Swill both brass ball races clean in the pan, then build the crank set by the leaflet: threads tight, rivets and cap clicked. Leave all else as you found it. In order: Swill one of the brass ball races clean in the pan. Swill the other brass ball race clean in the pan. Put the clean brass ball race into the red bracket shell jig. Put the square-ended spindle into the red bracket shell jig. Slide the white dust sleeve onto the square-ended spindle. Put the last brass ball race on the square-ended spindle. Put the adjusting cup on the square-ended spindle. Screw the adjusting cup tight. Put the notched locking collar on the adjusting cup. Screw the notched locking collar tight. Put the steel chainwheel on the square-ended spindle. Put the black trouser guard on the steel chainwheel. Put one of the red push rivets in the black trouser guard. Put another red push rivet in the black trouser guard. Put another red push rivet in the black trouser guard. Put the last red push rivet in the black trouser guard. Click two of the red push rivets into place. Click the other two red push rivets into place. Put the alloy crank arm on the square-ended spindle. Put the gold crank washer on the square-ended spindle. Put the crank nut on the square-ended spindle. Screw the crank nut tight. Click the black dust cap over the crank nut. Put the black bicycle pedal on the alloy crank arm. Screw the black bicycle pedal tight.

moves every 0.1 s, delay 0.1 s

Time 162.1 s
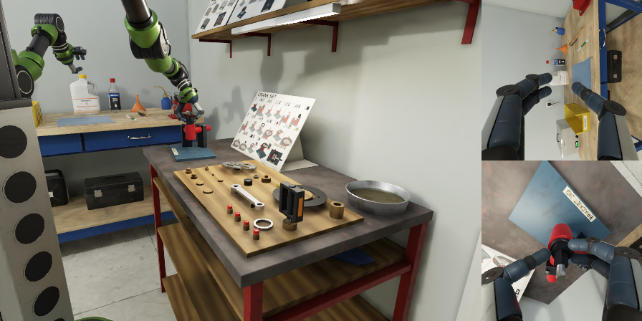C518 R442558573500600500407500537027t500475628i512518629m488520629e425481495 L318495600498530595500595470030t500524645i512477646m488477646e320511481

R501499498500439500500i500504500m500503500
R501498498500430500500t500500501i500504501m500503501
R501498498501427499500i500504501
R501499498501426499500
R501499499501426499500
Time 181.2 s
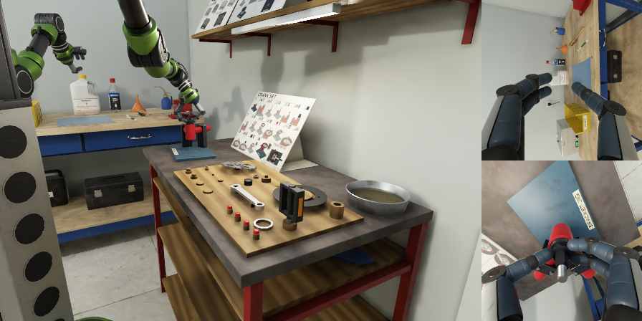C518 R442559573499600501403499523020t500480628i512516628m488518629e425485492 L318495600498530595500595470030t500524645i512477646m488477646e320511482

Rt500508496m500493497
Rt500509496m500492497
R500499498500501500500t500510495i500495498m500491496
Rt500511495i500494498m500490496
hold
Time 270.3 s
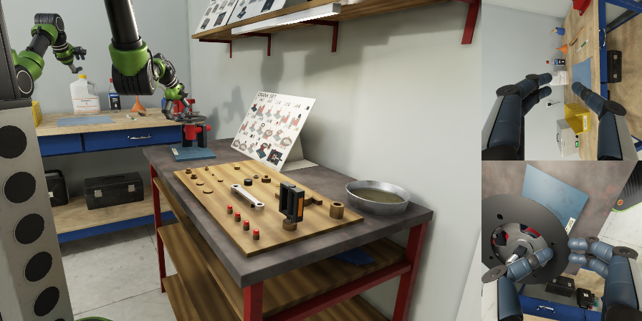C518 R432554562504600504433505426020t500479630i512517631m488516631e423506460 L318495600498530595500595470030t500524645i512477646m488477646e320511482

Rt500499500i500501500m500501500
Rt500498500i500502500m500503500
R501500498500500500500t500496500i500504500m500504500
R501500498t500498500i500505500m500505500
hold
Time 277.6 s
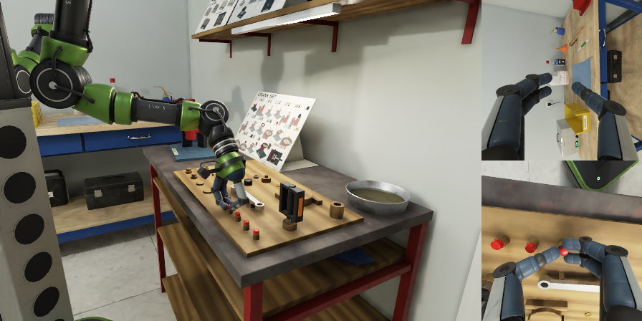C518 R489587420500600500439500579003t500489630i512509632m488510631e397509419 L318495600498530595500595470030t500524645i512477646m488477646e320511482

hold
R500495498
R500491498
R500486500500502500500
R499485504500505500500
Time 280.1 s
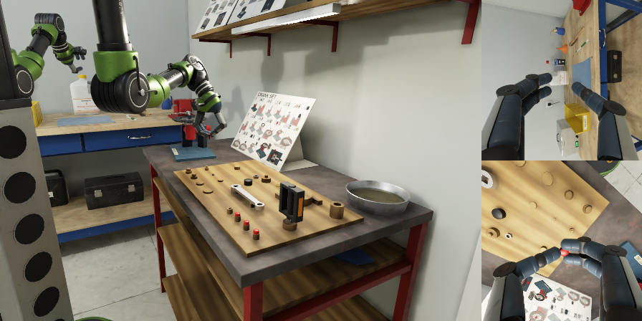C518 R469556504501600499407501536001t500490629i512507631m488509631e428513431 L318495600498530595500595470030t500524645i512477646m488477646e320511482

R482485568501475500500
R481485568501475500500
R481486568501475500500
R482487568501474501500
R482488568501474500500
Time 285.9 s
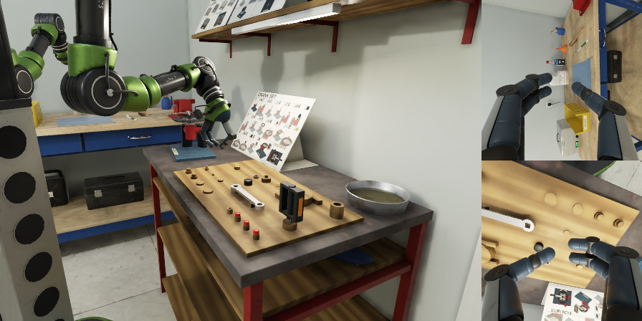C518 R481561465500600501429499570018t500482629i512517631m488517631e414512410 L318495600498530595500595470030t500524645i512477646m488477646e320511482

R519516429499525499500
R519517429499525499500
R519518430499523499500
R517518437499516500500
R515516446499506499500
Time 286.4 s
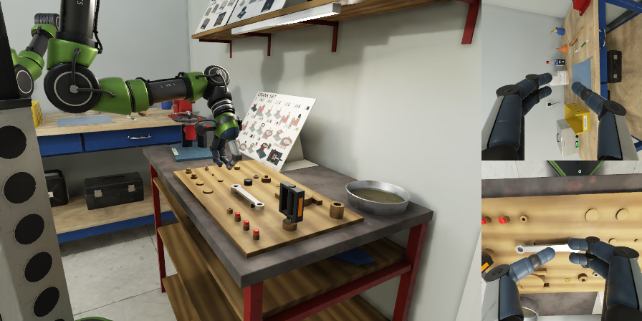C518 R488568437500600501455499589018t500482629i512517631m488517631e404510413 L318495600498530595500595470030t500524645i512477646m488477646e320511482

R511513458499494499500
R509511468499484499500
R507509474499477499500
R506509477499474499500
R506509478500474499500
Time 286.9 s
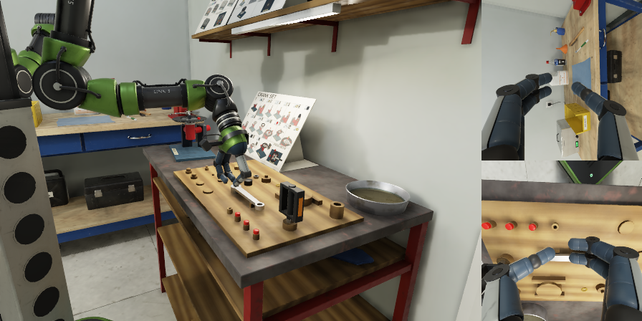C518 R491573423500600500439499579018t500482629i512517631m488517631e397509417 L318495600498530595500595470030t500524645i512477646m488477646e320511482

R506509478500474499500
R506510478500475499500
R506510478500475499500
R505511480500475499500
R505512481500476499500
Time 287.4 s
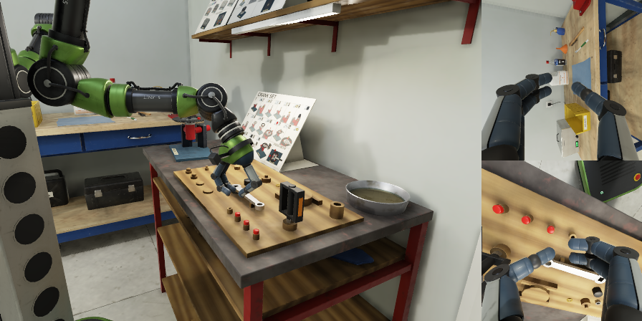C518 R494577415500600501415499552018t500482629i512517631m488517631e394508424 L318495600498530595500595470030t500524645i512477646m488477646e320511482

R504515483499481499500
R504516486499486499500
R503512490
R501507494
hold
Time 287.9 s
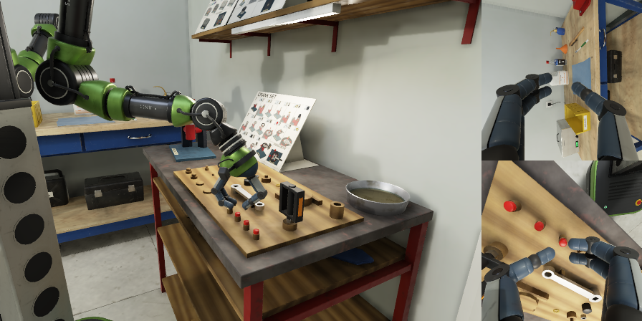C518 R495582410500600500406500535018t500482629i512517631m488517631e395509428 L318495600498530595500595470030t500524645i512477646m488477646e320511482

hold
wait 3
R500500500
R499501500
hold
hold
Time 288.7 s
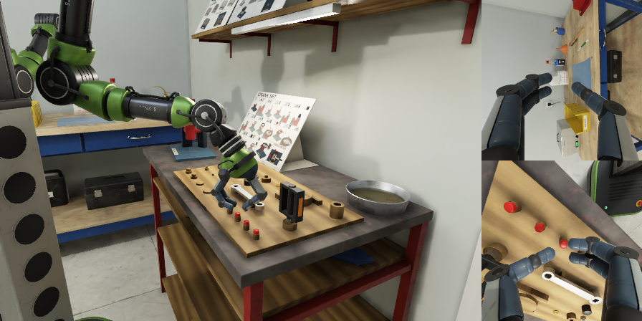C518 R495583410500600500406500535018t500482629i512517631m488517631e395508428 L318495600498530595500595470030t500524645i512477646m488477646e320511482

hold
R500504499500499501500
R500509499
R501513499
R501513499
R500510499
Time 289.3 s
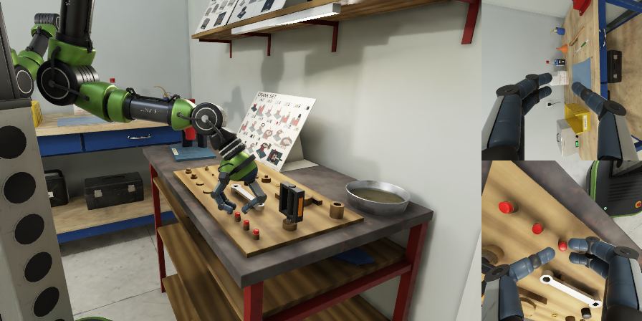C518 R495585410499600500406500534018t500482629i512517631m488517631e396509428 L318495600498530595500595470030t500524645i512477646m488477646e320511482

R500505499
hold
Rt500504500i500496500m500495500
Rt500505500i500495500
Rt500505500i500495500m500495500
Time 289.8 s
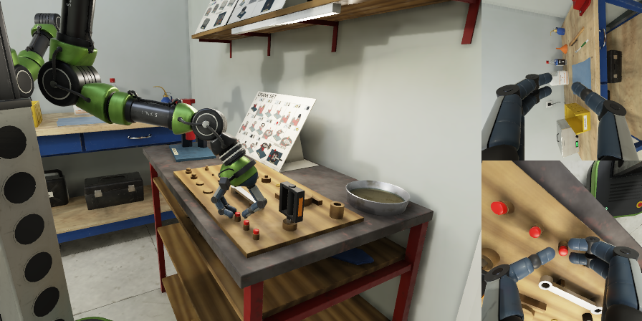C518 R495587410500600500406500534014t500484629i512515631m488515631e396509428 L318495600498530595500595470030t500524645i512477646m488477646e320511482

Rt500505500i500495500m500495500
Rt500505500i500495500m500495500
Rt500505500i500495500m500495500
Rt500501500i500499500m500499500
Rt500502498i500499498m500498498
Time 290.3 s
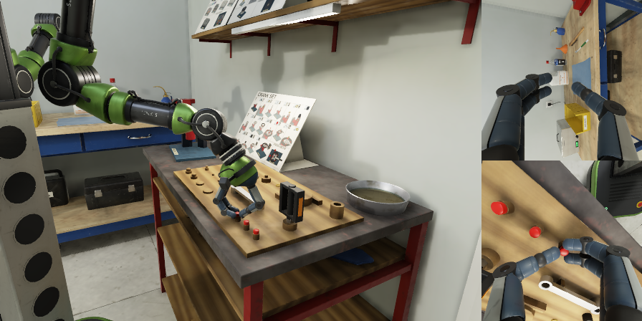C518 R495587410500600500406500534002t500490630i512509631m488509632e396509428 L318495600498530595500595470030t500524645i512477646m488477646e320511482

Rt500503497i500498498
Rm500497498
Ri500497499
Rt500503499
hold
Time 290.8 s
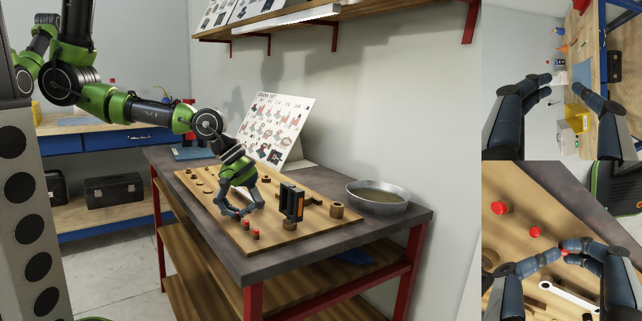C518 R495587410500600500406500534002t500490629i512510631m488509631e396509428 L318495600498530595500595470030t500524645i512477646m488477646e320511482

hold
R500495499
R500491499
R499487500501502500500
R499486503501505500500
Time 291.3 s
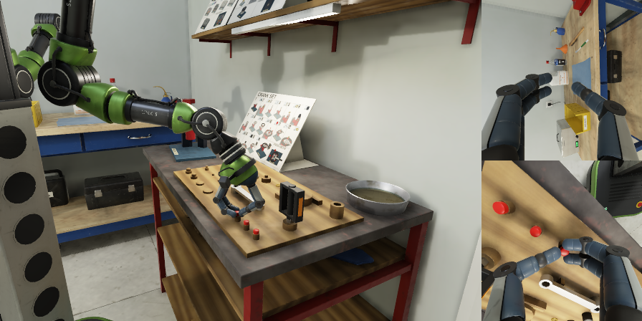C518 R495586410499600500406500534001t500491629i512509631m488509631e396509428 L318495600498530595500595470030t500524645i512477646m488477646e320511482

R497486508501511500500
R495487512500517500500
R494488515500522500500
R493488517500524500500
R493488518500525500500
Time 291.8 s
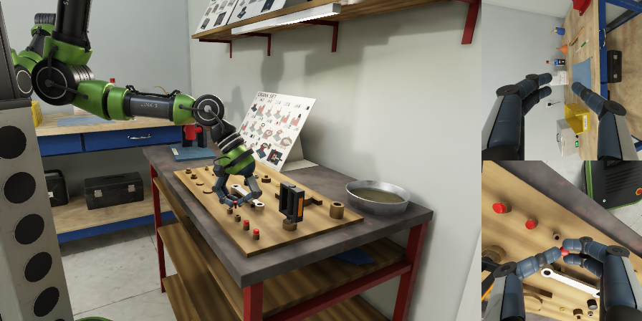C518 R493580414500600500415499552001t500491629i512509631m488509631e394508424 L318495600498530595500595470030t500524645i512477646m488477646e320511482

R492489519500525500500
R493490519500526500500
R492491519500526500500
R492491520500526500500
R492491520500525501500
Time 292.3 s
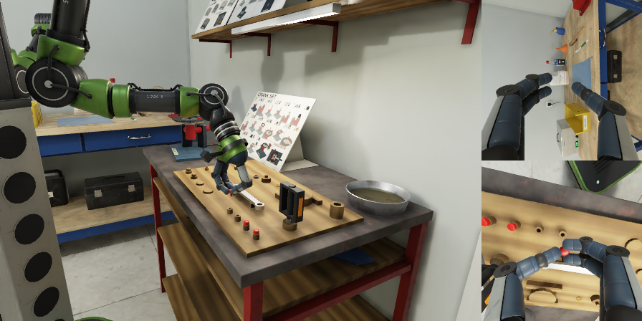C518 R490576422500600500438500579001t500491629i512509631m488509631e396509417 L318495600498530595500595470030t500524645i512477646m488477646e320511482

R493491521501525501500
R492490522501524501500
R489488529501518501500
R485485537500509500500
R481482548500496500500
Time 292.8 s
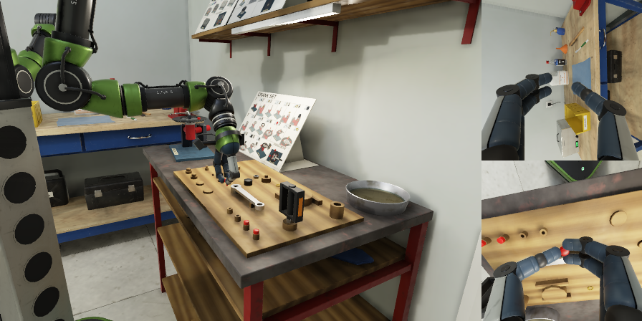C518 R487572432500600500466500594001t500491629i512509631m488509631e403510413 L318495600498530595500595470030t500524645i512477646m488477646e320511482

R477480555500485501500
R476480560501478501500
R475480562501475501500
R475480562501474501500
R475480563501473501500
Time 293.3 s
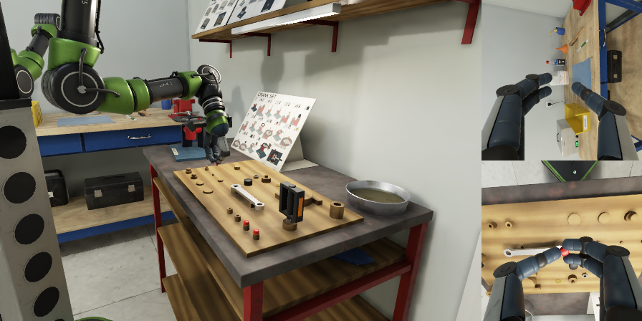C518 R478564455501600500447501585001t500491629i512509631m488509631e411511407 L318495600498530595500595470030t500524645i512477646m488477646e320511482

R475481563501473501500
R474481563501473501500
R474482563501474501500
R474482563501474501500
R475483563500475501500
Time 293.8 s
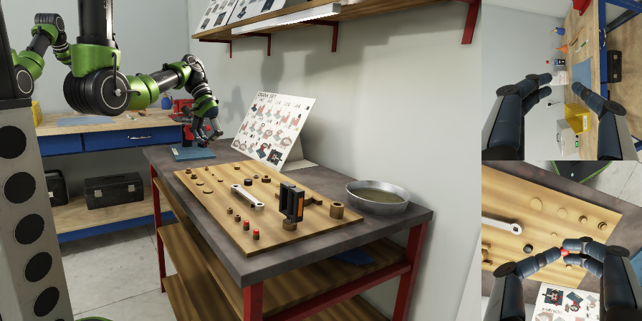C518 R468557481501600500420501560001t500491629i512509631m488509631e422513414 L318495600498530595500595470030t500524645i512477646m488477646e320511482

R475483564500476501500
R474484565500478501500
R473483566501480501500
R473484567501482501500
R473484567501484500500
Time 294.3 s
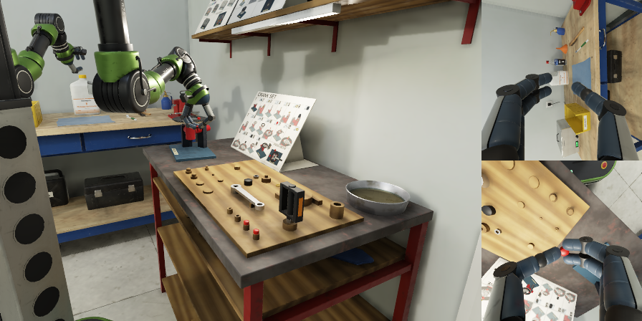C518 R458550508500600499405500533001t500491629i512509631m488509631e427513433 L318495600498530595500595470030t500524645i512477646m488477646e320511482

R473485567501486500500
R473486567501488500500
R473487567501488501500
R473488567501489501500
R473490567501489501500
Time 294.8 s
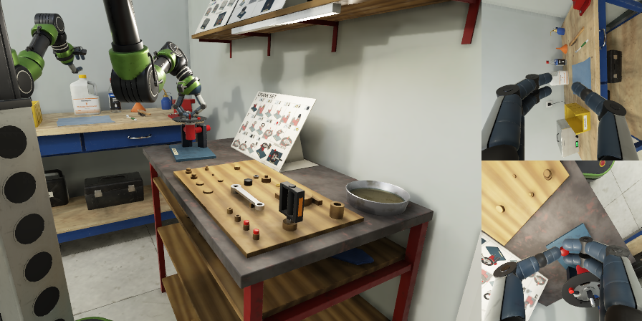C518 R448545536500600499401500514001t500491629i512509631m488509631e426508457 L318495600498530595500595470030t500524645i512477646m488477646e320511482

R474491567501489500500
R473494567501489500500
R474497567501489500500
R474503564501489500500
R477509559501490500500
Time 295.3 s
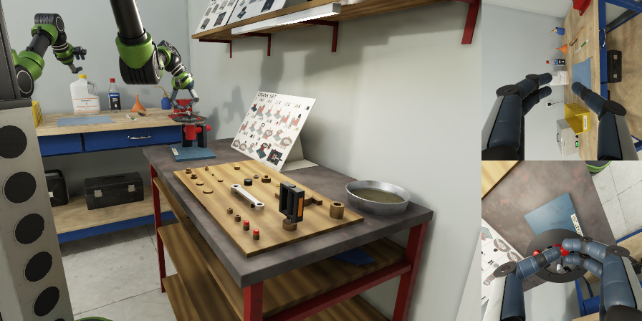C518 R437543564500600499400500499001t500491629i512509631m488509631e423495481 L318495600498530595500595470030t500524645i512477646m488477646e320511482

R482515544501492500500
R489518529
R495515513
hold
R500503500
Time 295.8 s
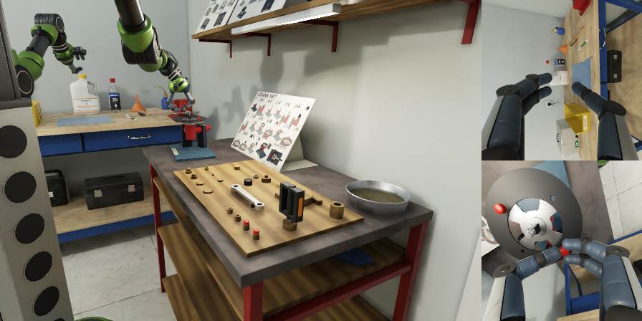C518 R431549580500600499400500490001t500491629i512509631m488509631e420484492 L318495601498530595500595470030t500524645i512477646m488477646e320511482

hold
hold
hold
R501500499
R502502499
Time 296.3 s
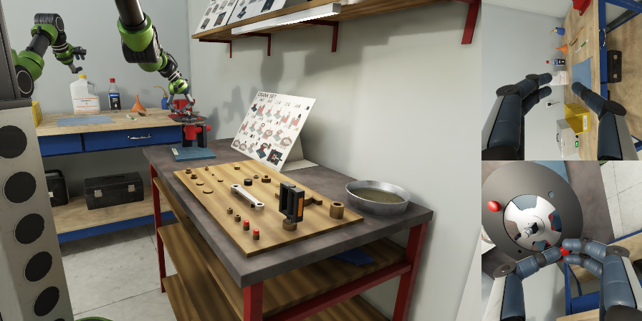C518 R431549580500600500400500490001t500491629i512509631m488509631e420484492 L318495601498530595500595470030t500524645i512477646m488477646e320511482

R503503500
R504505500501499501500
R503505500
R502506499
R501506498500500500500
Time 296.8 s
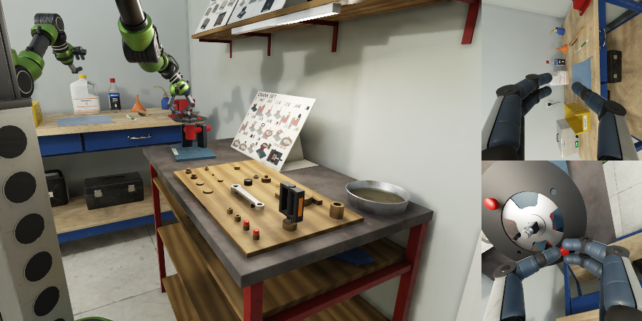C518 R432551581500600501401500489001t500491629i512509631m488509631e421484492 L318495600498530595500595470030t500524645i512477646m488477646e320511482

R501506498
R500505498t500502499i500498499m500498499
Rt500498500i500502500m500502500
Rt500494500i500505500m500506500
Rt500493500i500506500m500507500
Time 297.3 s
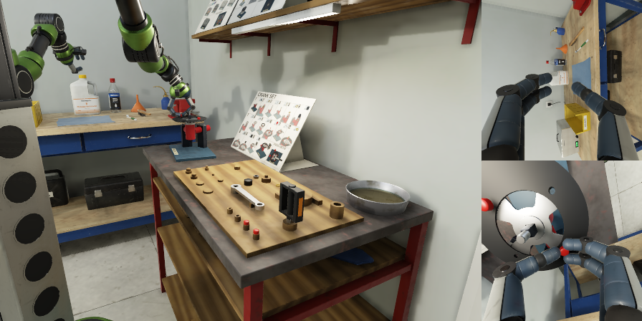C518 R432553581500600500401500489006t500488629i512511631m488511631e421483493 L318495601498530595500595470030t500524645i512477646m488477646e320511482

R501499498i500506500m500506500
Ri500503500
Rm500501500
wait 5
R501498498
hold
hold
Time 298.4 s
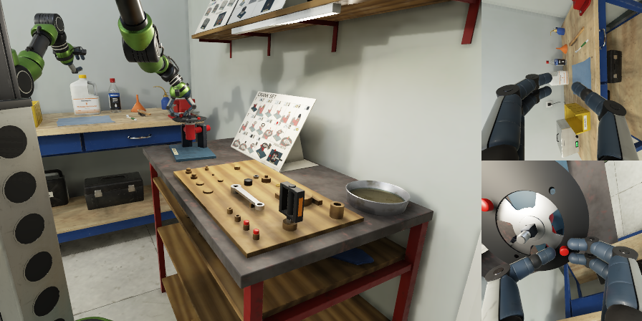C518 R432553581500600500401500489016t500483629i512516631m488516631e421484493 L318495600498530595500595470030t500524645i512477646m488477646e320511482

R501499498
hold
R501499498
hold
R501493498
R501483498
R503473493500501500500
R507467483500503500500
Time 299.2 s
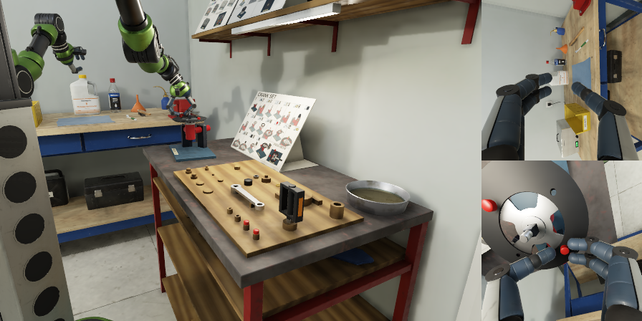C518 R432550580500600500401500489016t500483629i512516631m488516631e421485492 L318495601498530595500595470030t500524645i512477646m488477646e320511482

R513470468500505500500
R519477452500508500500
R524486440500509500500t500499500i500501500m500501500
R526494433499510500500
R527500431499510500500
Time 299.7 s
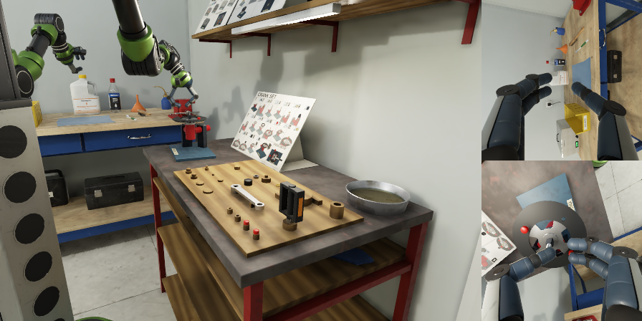C518 R438541565500600501400500498017t500483629i512517631m488517631e424498476 L318495600498530595500595470030t500524645i512477646m488477646e320511482

R527503430499510500500
R527506431499510500500
R527507431499510500500
R527509431499510500500
R527510431499510500500
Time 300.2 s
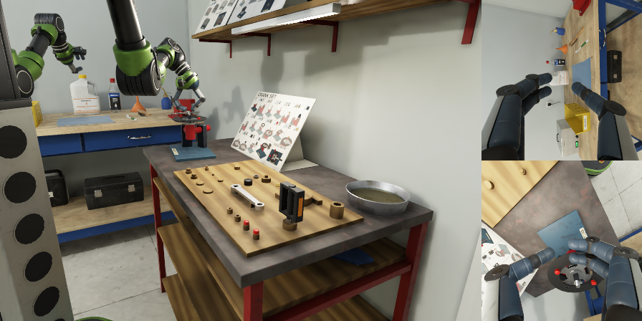C518 R449542538500600501401500512018t500482629i512517631m488517631e427509453 L318495600498530595500595470030t500524645i512477646m488477646e320511482

R527511432499511500500
R526512432499513500500
R526513432499515500500
R526513433500515500500
R526514433500517499500
